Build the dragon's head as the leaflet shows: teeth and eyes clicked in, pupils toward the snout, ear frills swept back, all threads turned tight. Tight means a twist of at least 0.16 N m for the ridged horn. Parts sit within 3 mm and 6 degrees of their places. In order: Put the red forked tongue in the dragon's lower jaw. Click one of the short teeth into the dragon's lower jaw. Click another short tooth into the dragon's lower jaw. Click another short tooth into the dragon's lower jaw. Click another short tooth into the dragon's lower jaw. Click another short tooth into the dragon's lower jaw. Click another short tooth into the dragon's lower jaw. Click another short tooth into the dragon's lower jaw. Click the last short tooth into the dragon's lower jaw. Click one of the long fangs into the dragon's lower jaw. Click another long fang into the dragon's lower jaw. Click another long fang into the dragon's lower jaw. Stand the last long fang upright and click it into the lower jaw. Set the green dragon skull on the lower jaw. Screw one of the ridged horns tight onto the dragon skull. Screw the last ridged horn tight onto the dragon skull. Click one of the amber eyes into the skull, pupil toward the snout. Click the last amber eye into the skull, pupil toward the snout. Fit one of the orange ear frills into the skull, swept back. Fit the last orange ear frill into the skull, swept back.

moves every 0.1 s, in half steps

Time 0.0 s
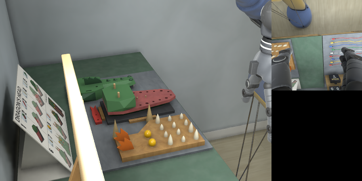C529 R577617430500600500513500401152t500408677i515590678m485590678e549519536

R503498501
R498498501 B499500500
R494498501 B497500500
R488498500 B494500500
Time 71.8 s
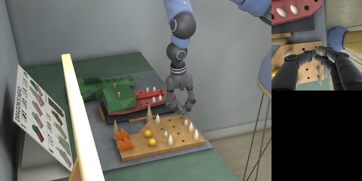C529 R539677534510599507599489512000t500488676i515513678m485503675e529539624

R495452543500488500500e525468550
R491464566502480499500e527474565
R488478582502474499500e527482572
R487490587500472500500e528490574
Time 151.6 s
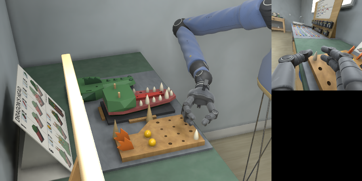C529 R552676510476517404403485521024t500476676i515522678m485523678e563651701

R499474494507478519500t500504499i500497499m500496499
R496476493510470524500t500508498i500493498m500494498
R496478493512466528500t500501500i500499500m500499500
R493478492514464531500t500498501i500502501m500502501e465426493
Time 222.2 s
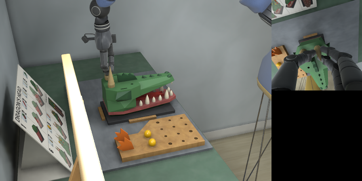C529 R464644562502600505505494600006t500487676i515519677m485511678e538524632

R501498497498514501500i500493497m500495498
R499498498499540503500t500509497i500491497m500494498
R498496501501568502500t500508497i500492497
R497496499500590500500t500509497i500491497
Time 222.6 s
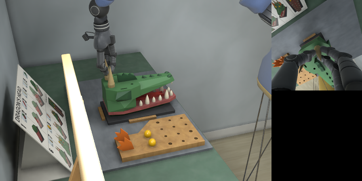C529 R464644562504600504540495592006t500487676i515519677m485511678e537527634

R497498499500602500500t500511495i500489496m500492497e481540519
R499498503501604502500
R499498503501602502500
R499496503501602502500e488536526
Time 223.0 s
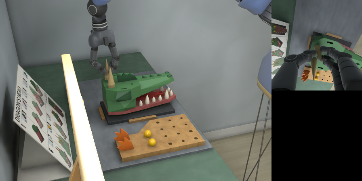C529 R463644563505600500592495539006t500487676i515519677m485511678e534535640

R502498503500602500500
R502496503500598500500
R503498505500596500500e493532527
R505498504500596500500
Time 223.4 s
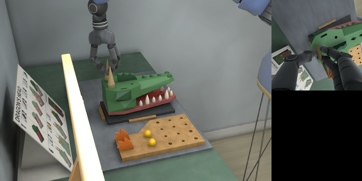C529 R463645564504600497595495468006t500487676i515519677m485511678e533541646

R507496503501596502500
R508498502500598500500
R507498500500596500500e495526519
R507498500500596500500
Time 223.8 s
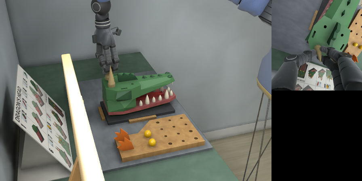C529 R464645565500600495551495414005t500487676i515519677m485511678e532547652

R509498499500596500500
R508498498500596500500e496520509
R508498498500594500500e503492498
R509498495500590500500e504488495
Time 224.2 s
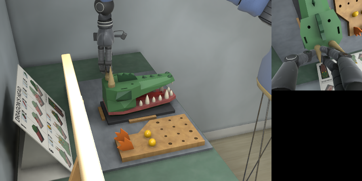C529 R464645565497600496484495401005t500487676i515518677m485510678e533549655

R510496494500586500500e499500498
R508496493500586500500e495506496
R508496493500588500500e500488488
R507498491501590502500e499490487
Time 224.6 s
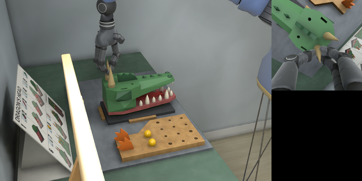C529 R465645565495600498428495431005t500486676i515518677m485510678e533547654

R507496489501594502500e493506488
R505496490498590501500e493500485
R504496488498580501500e503470475
R503496489500558500500e509458472
